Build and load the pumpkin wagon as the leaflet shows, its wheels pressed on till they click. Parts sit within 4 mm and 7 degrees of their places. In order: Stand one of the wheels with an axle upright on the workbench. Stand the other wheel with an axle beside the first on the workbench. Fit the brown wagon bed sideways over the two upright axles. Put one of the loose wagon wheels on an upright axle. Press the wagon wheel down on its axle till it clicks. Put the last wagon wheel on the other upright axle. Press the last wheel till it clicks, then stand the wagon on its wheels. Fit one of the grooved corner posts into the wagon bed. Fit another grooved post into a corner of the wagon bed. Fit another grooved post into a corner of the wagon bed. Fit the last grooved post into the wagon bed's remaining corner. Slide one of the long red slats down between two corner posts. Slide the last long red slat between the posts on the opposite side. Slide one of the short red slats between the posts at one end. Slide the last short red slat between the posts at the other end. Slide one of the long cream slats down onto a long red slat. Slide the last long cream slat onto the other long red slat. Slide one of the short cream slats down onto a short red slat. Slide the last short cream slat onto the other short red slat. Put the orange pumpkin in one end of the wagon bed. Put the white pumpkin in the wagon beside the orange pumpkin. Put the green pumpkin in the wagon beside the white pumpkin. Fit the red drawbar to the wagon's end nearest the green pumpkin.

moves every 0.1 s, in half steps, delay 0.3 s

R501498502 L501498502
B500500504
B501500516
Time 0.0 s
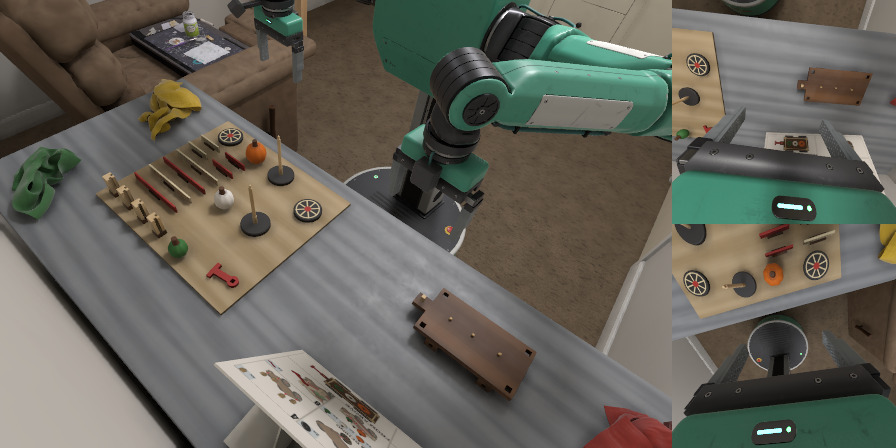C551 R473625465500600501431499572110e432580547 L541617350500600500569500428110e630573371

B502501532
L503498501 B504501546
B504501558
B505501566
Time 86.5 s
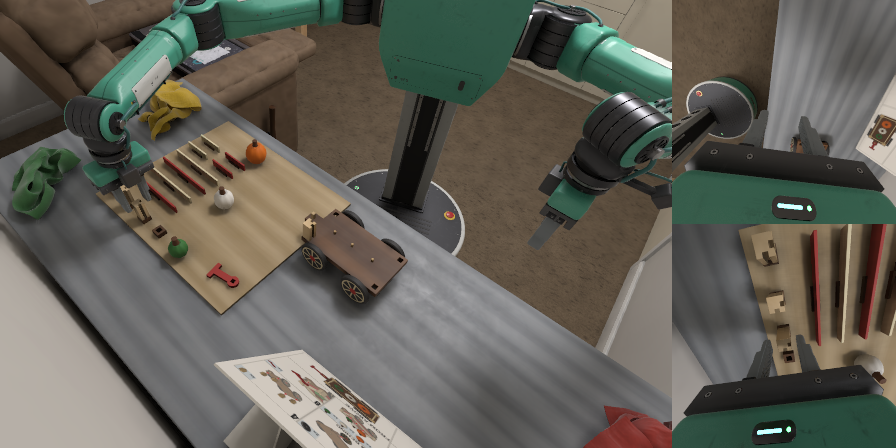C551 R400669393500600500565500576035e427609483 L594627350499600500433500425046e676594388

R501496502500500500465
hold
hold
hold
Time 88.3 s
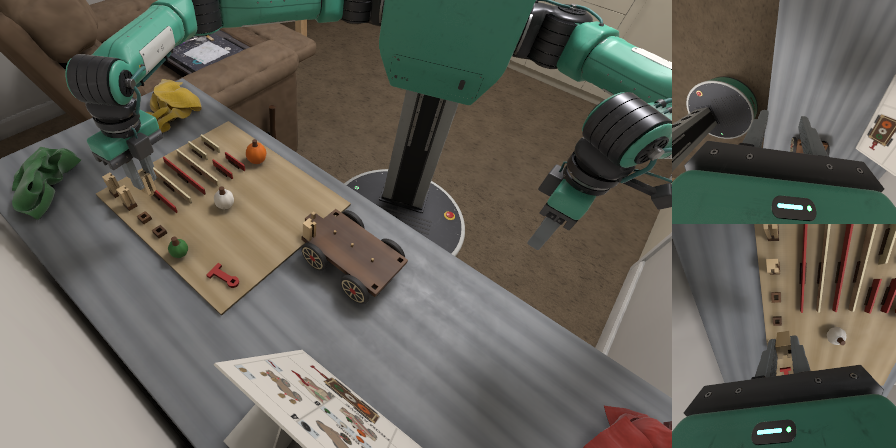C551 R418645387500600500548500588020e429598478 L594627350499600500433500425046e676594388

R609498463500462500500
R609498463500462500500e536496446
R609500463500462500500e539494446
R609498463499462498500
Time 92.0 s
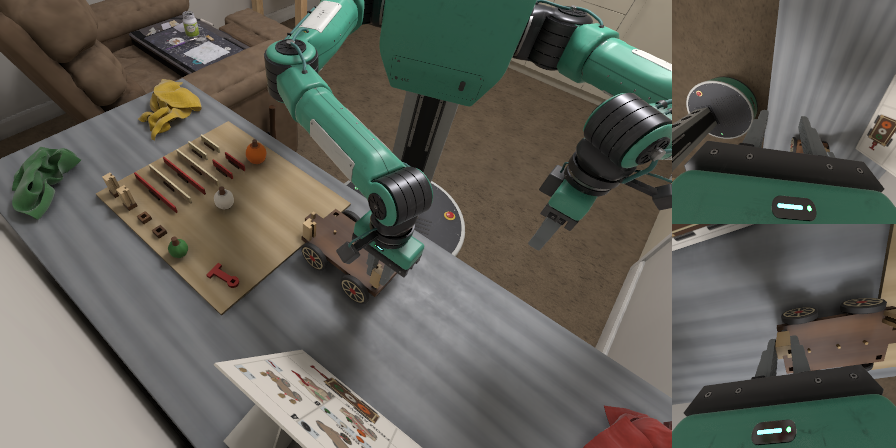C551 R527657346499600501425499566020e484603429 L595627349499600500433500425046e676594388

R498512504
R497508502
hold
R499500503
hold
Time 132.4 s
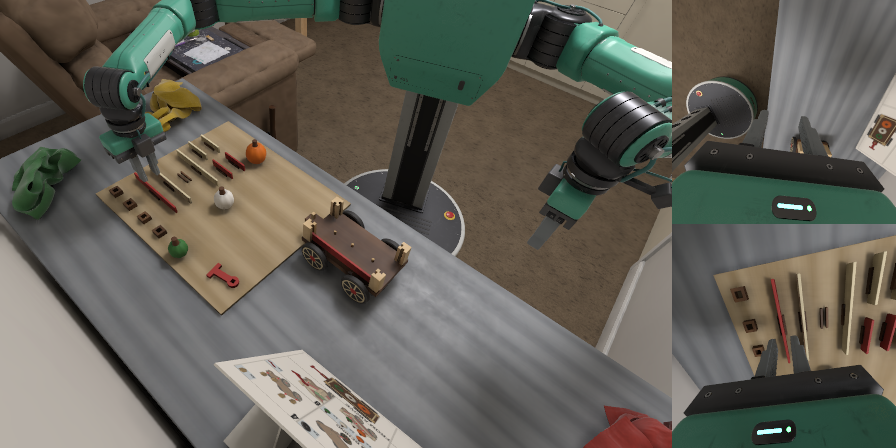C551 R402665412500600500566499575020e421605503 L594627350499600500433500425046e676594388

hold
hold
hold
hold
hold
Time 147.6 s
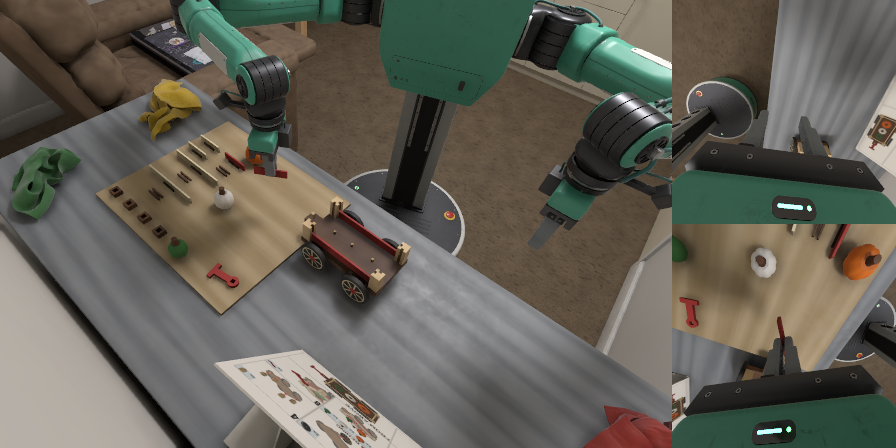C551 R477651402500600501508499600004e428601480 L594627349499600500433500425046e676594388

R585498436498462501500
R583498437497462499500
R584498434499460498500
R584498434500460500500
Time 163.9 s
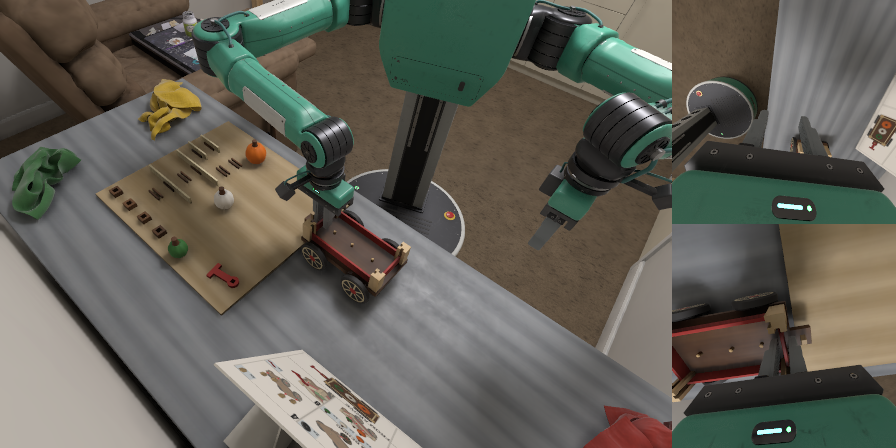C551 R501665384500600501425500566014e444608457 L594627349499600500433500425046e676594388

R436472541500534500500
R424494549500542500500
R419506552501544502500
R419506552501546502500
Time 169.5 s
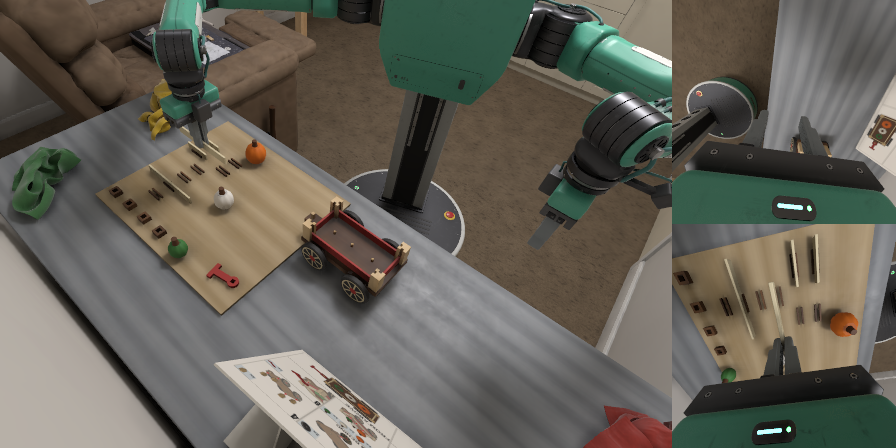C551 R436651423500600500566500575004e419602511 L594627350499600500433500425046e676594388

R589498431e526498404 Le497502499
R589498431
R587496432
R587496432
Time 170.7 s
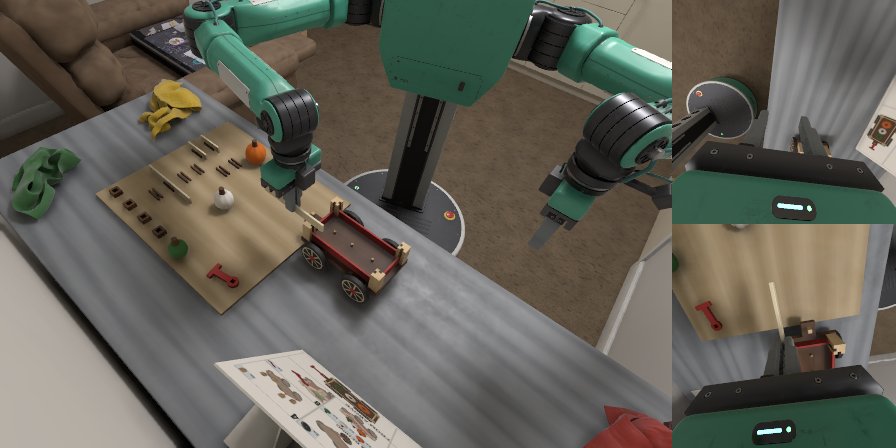C551 R490651377500600500566500575004e445601455 L594627349499600500433500425046e676593388

R561504454
R538510471
R516506487
hold
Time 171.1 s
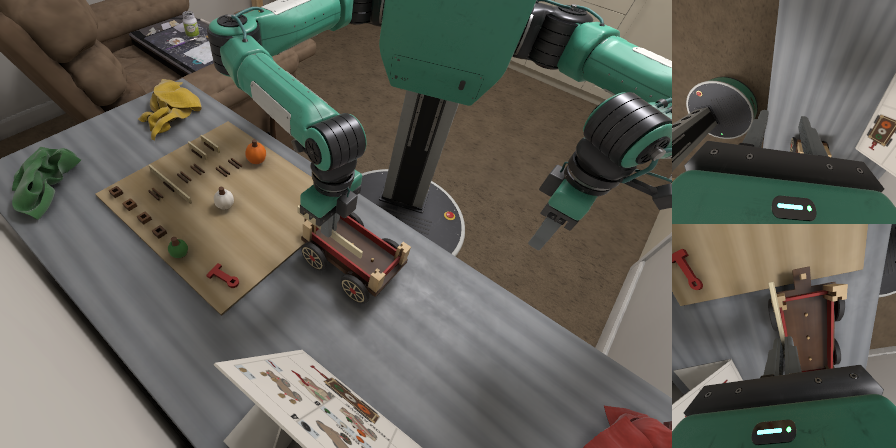C551 R505651365499600501566500575004e457600444 L594627349499600500433499425046e676593388

hold
hold
hold
hold
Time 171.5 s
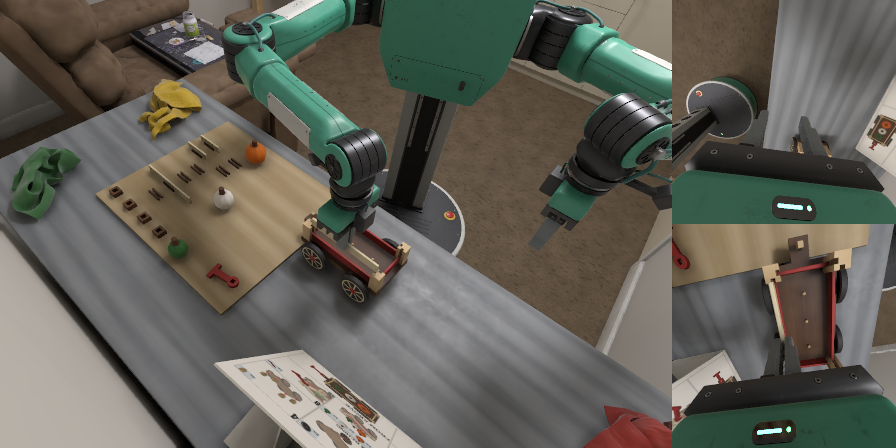C551 R511652360499600501566500575004e463601440 L594627349499600500433499425046e676594388

R498498504
R496498505
hold
hold
hold
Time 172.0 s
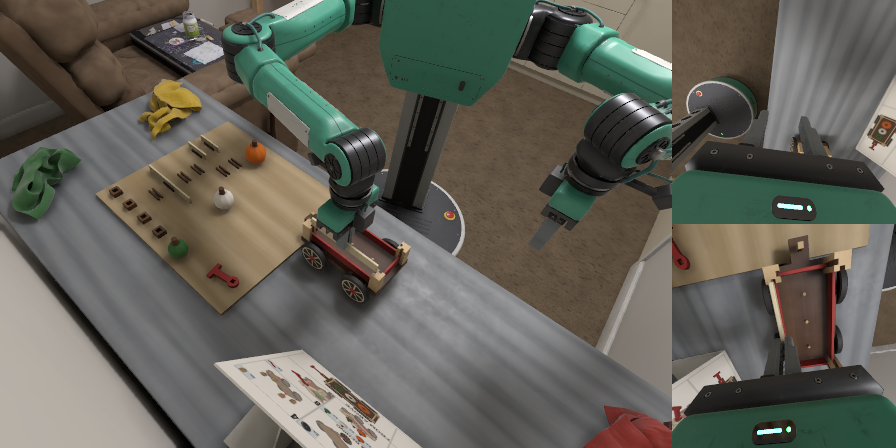C551 R510652361499600501566500575004e462601440 L595627349499600500433500425046e676594388

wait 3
R499506503
R500512504
R500514504
R499508503
hold
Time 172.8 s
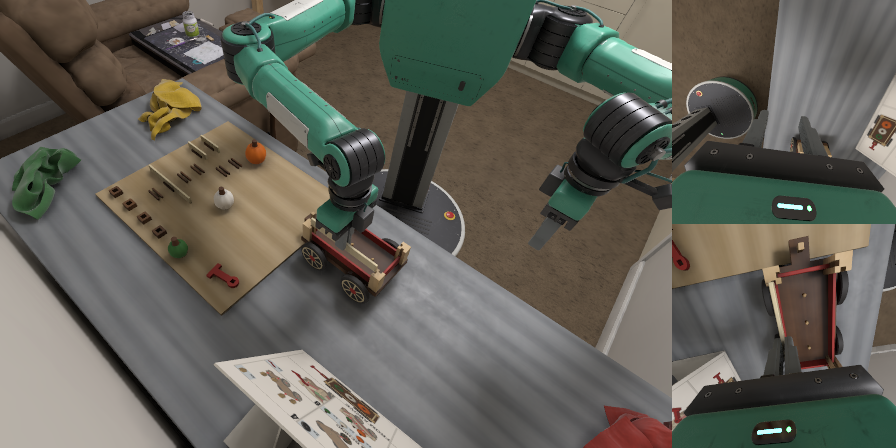C551 R510654361499600501566500575004e462601440 L595627349499600500433500425046e676594388

R499500503
hold
hold
R497516502
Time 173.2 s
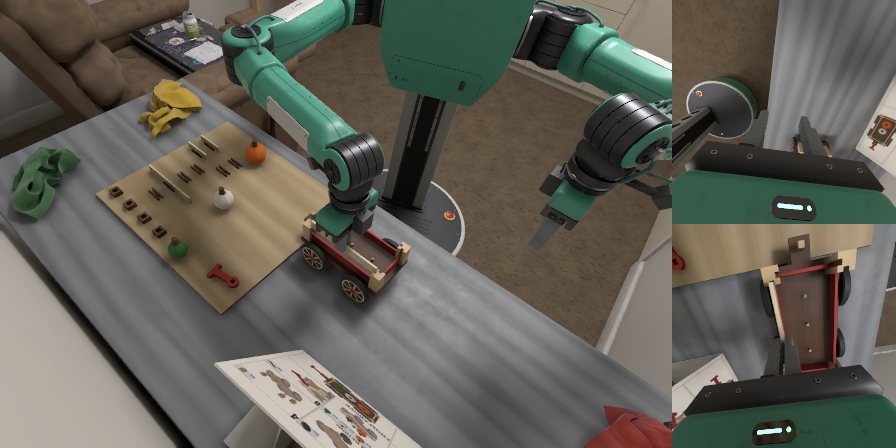C551 R510655361499600501566500575004e462602440 L595627349499600500433500425046e676594388

R497532502
R499526503
hold
hold
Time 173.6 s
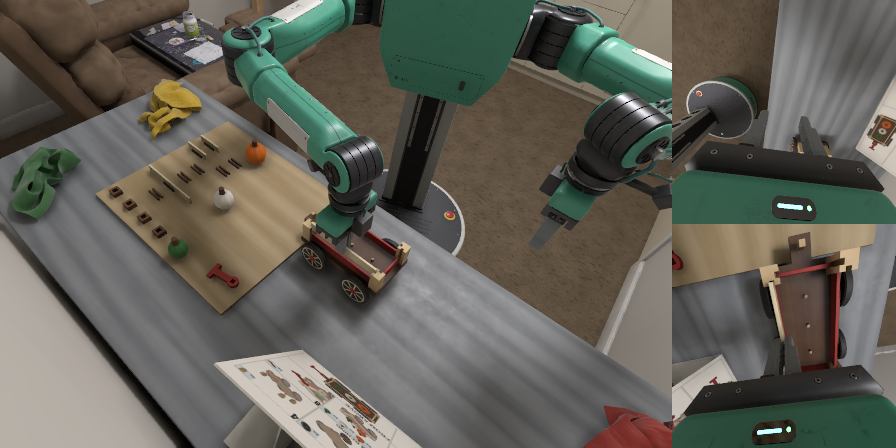C551 R510659361499600501566500575004e462604440 L595627349499600500433500425046e676594388

hold
hold
R499500503500500500510
hold
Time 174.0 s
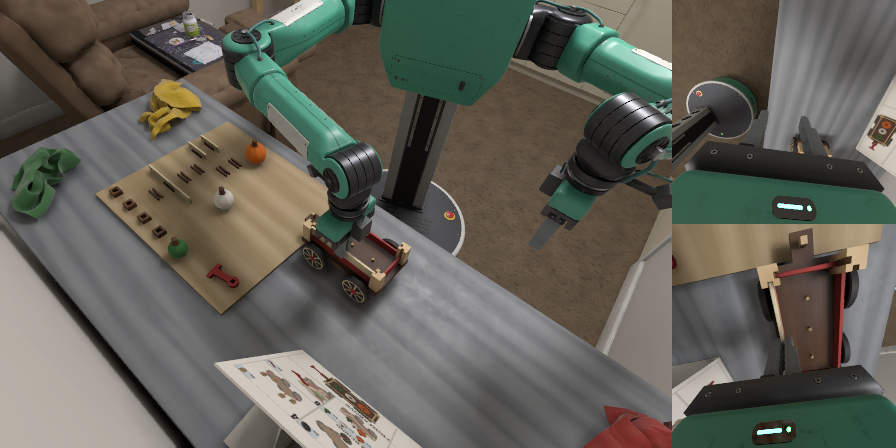C551 R510660361500600500566500575004e462605440 L595627350499600500433500425046e676594388

hold
hold
hold
hold
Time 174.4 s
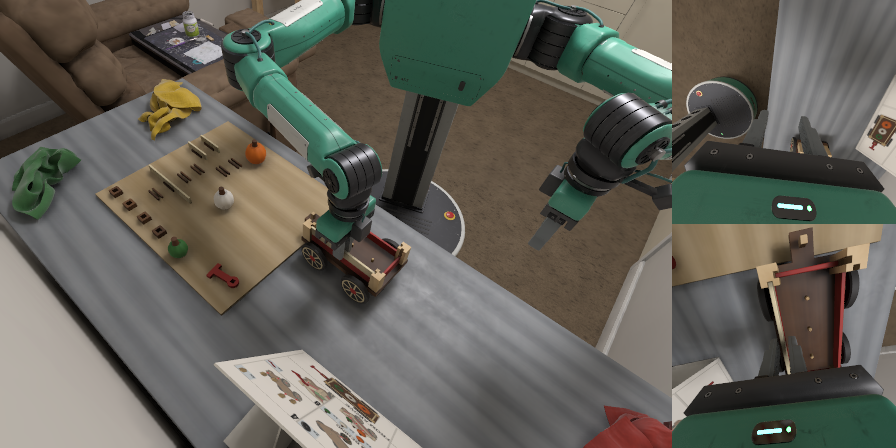C551 R510660361500600500566500575014e462605440 L595627349499600500433500425046e676594388

R493470504
R483446511500500500506
R452454529
R420482549
R399500558
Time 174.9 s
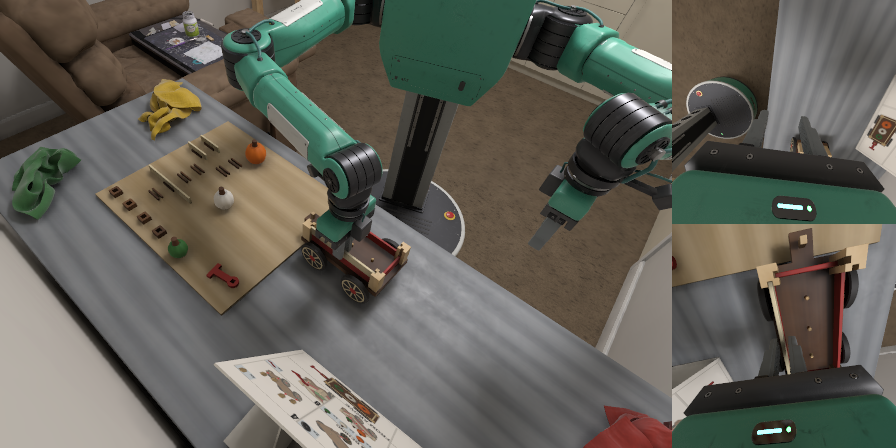C551 R510657361500600500566500575014e461602441 L595627349499600500433500425046e676594388

R396502560
R399502558500500500500
R400502560
R400502560
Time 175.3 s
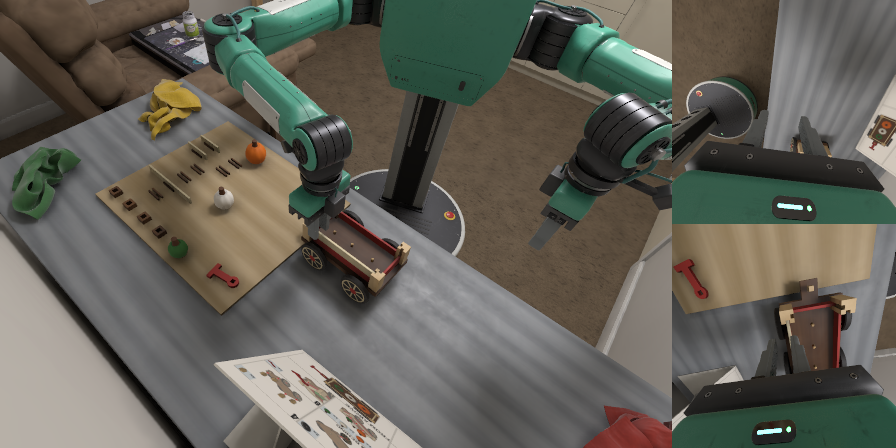C551 R493653371500600500566500575020e446602454 L594627350499600500433500425046e676594388

R400502560
R401502557
R399502558500500500500
R399502558e464498573
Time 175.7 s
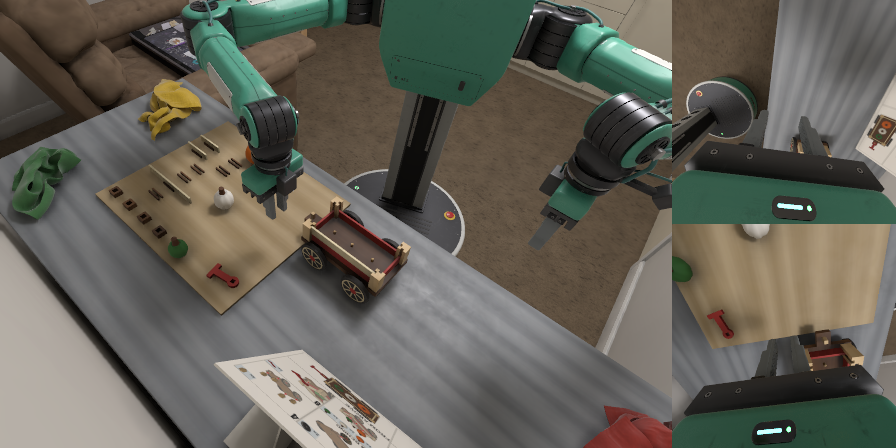C551 R472654383500600500566500575020e433603471 L594627350499600500433500425046e676594388

R401502557e469494570
R402502559
R402502559
R402502559
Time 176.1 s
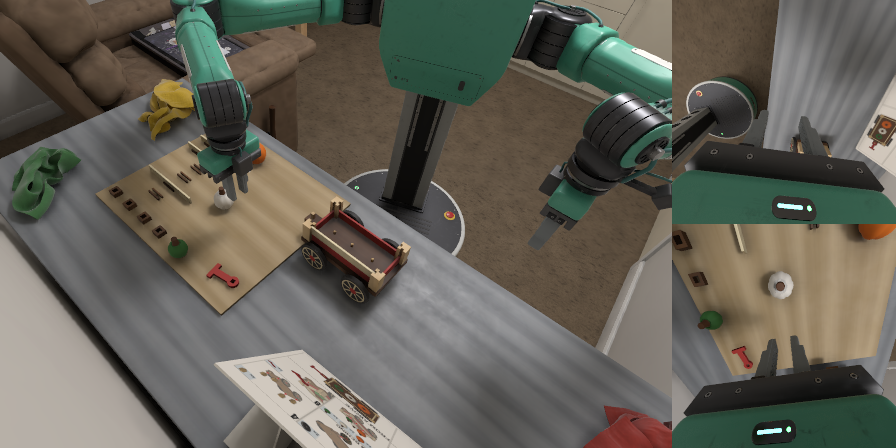C551 R453655394500600500566500575020e427603483 L594627350499600500433500425046e676594388

R401502557
R401506557
R406512556
R417534549
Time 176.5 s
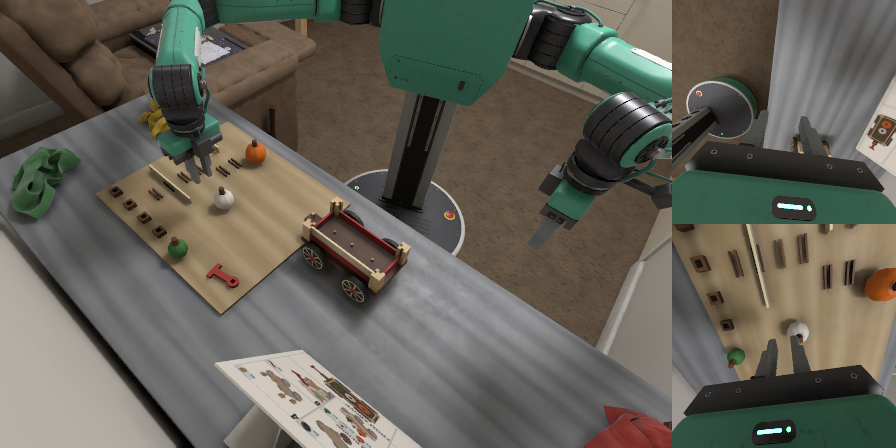C551 R429656407500600500566500575020e421603502 L594627350499600500433500425046e676594388

R436554537
R465560520
R489550509
R504528502
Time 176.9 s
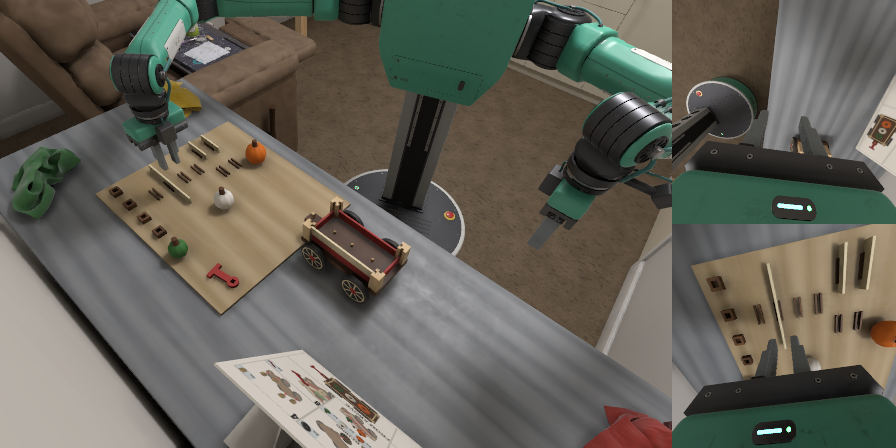C551 R411661418500600500566500575020e419606511 L594627350499600500433500425046e676594388

R503508501498500501500
R503498501
hold
hold
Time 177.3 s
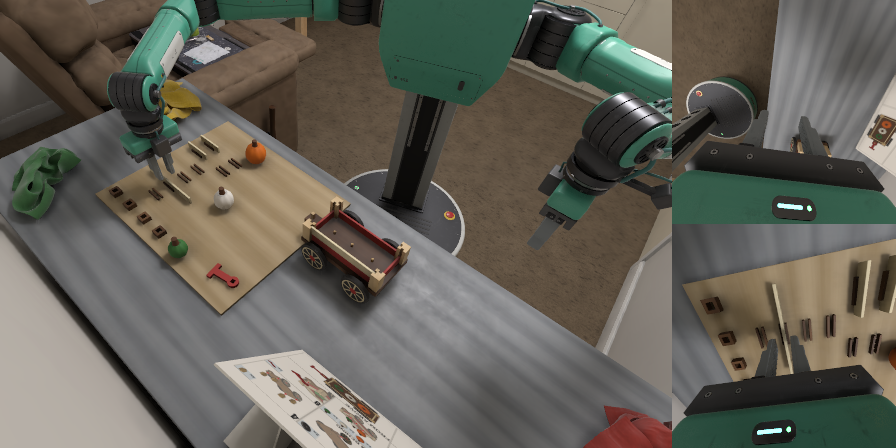C551 R407670420500600500566500575020e419608512 L594627350499600500433500425046e675594388

hold
R504496500
R506496498
hold
hold
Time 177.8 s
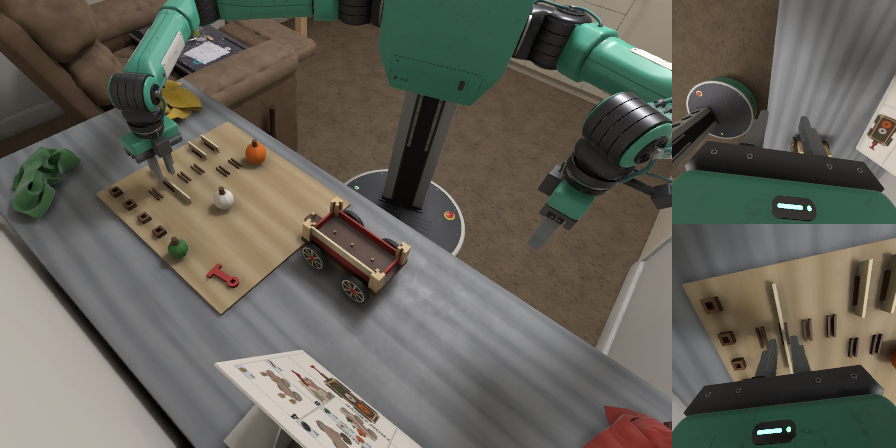C551 R408670420500600500566500575020e419608512 L594627350499600500433500425046e675594388

hold
R501512502e501500490
R501528502e501502494
R503532501
R503528501
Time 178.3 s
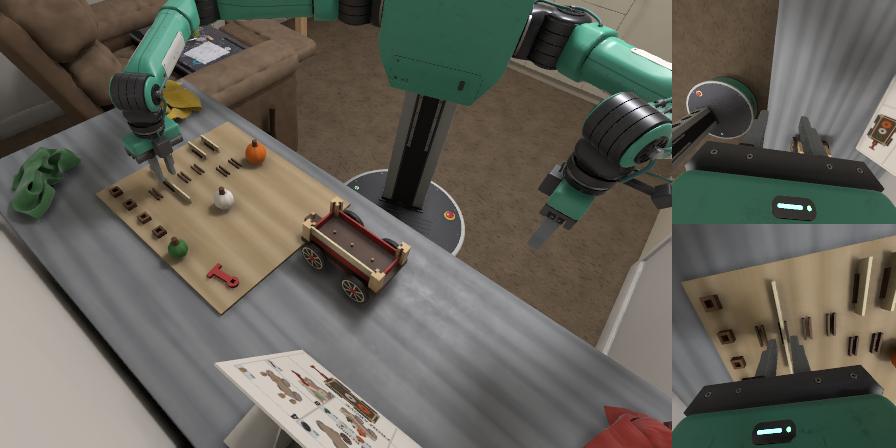C551 R408670419500600500566500575020e419608512 L594627350499600500433500425046e675594388

R503514501
R502504503
hold
R501498502500500500480
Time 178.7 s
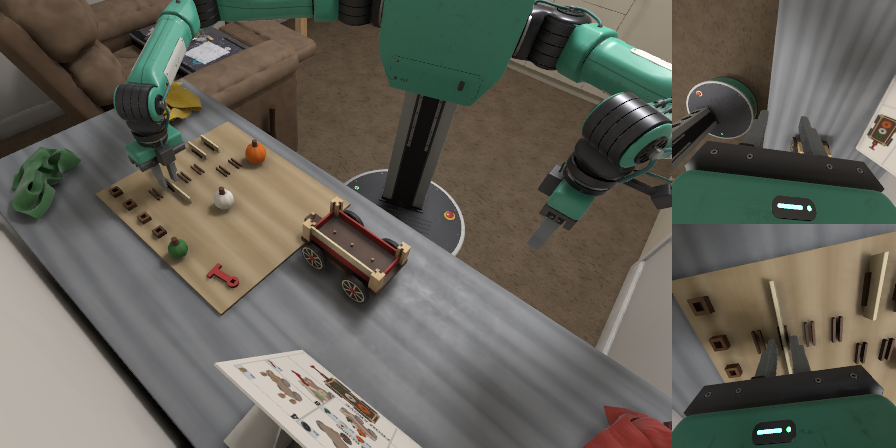C551 R408677419500600500566500575020e419609511 L594627350499600500433500425046e675594388

hold
hold
hold
hold
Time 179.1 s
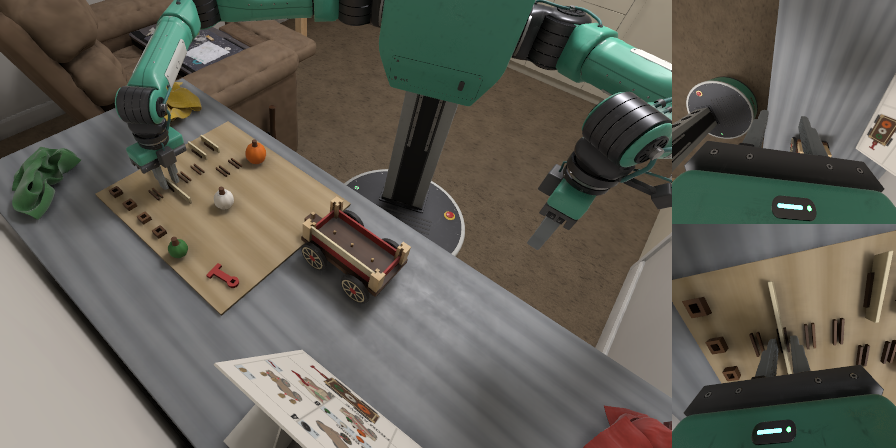C551 R408677420500600500566500575004e419609511 L594627350499600500433500425046e675594388

hold
R501474502
R501448502
R504420502
R507404500
R523400495
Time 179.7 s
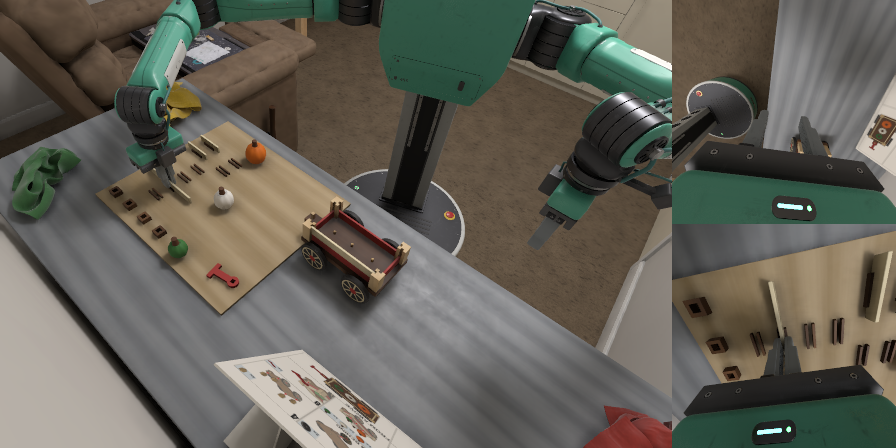C551 R408674420500600500566500575004e419608512 L594627350499600500433500425046e675594388

R545412485
R575446475
R594476468e507490460
R601494465e508492457
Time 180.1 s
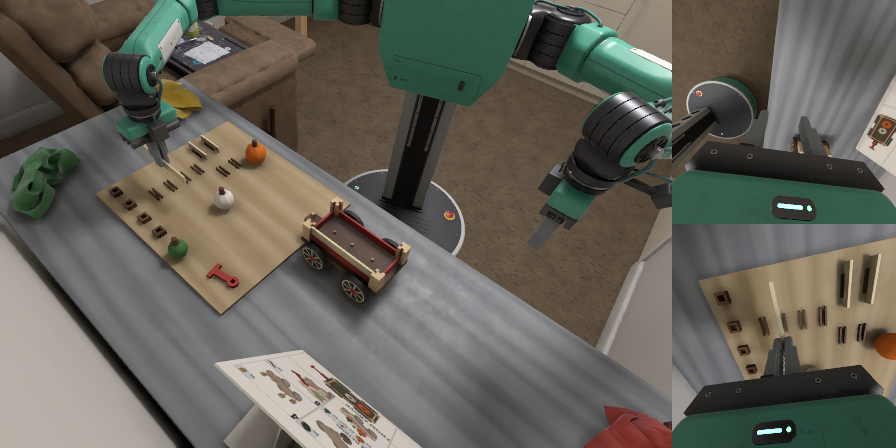C551 R410657419500600500566500575004e419604512 L594627350499600500433500425046e675594388

R605498463
R606498465
R604498466
R604498466
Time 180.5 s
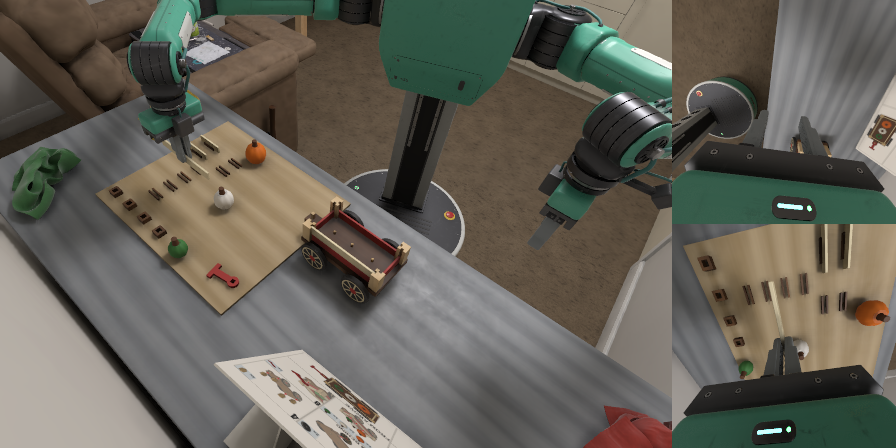C551 R430650411500600500566500575004e421601503 L594627350499600500433500425046e675594388

R603498464
R603498464
R603498464e530494425
R604498466
